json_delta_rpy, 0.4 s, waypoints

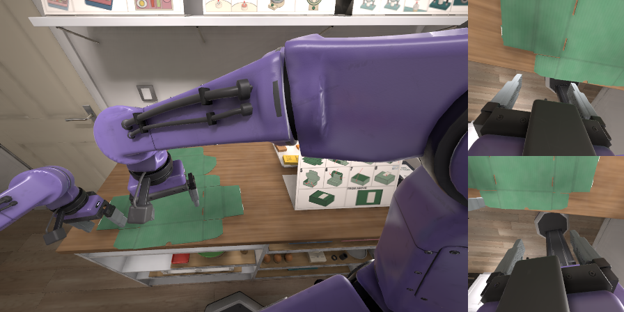R 357 52 270, 0 -1 -100, 1 -100 1, 94. L 458 293 121, -2 -9 -100, -20 -98 9, 94. Base. Head -18 43. Camera 128 -26 613, 70 -23 -68, -31 -95 0

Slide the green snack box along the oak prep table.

{"right": {"position": {"x": 117.7, "y": 42.3, "z": -102.6}, "rotation": {"roll": -1.0, "pitch": -0.3, "yaw": -4.3}}, "left": {"position": {"x": 0.5, "y": -0.1, "z": -0.3}, "rotation": {"roll": 0.0, "pitch": 0.1, "yaw": 0.0}}}
